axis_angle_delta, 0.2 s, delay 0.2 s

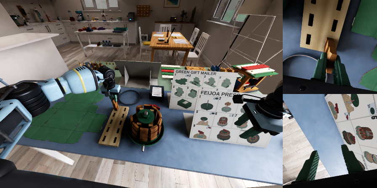R 419 -375 220, 0 -1 -100, 98 -22 0, 48. L 613 253 116, 0 0 -100, 0 100 0, 14. Base. Camera 184 10 587, 73 9 -67, 12 -99 0

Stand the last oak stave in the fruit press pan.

left position: -0.1 0.0 1.3; gripper: 0.0
